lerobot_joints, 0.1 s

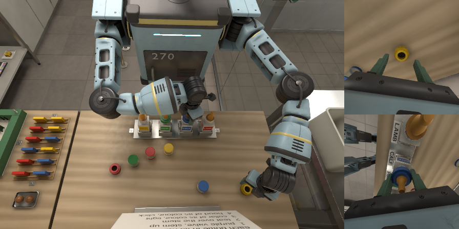R joints 83 4 -83 107 -104 100 164, 301 59 146, 1 0 -100, 89 46 1, 47. L joints 97 30 -114 54 104 -69 -18, 589 315 62, 0 0 -100, 65 76 1, 68. Torso joints 513. Base. Camera 678 -50 863, -48 5 -88, 2 100 4
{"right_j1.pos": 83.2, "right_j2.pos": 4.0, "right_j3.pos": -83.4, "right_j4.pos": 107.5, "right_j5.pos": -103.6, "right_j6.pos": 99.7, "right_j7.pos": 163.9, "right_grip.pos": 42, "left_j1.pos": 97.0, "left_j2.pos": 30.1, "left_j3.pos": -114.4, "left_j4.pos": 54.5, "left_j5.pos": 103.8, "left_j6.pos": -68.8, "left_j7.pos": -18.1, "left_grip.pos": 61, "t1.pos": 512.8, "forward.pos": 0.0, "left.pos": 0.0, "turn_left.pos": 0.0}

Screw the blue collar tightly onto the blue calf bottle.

{"right_j1.pos": 83.3, "right_j2.pos": 3.7, "right_j3.pos": -83.6, "right_j4.pos": 107.1, "right_j5.pos": -103.5, "right_j6.pos": 99.9, "right_j7.pos": 163.7, "right_grip.pos": 56, "left_j1.pos": 97.1, "left_j2.pos": 30.2, "left_j3.pos": -114.4, "left_j4.pos": 54.6, "left_j5.pos": 103.8, "left_j6.pos": -68.8, "left_j7.pos": -18.0, "left_grip.pos": 61, "t1.pos": 512.7, "forward.pos": 0.0, "left.pos": 0.0, "turn_left.pos": 0.0}
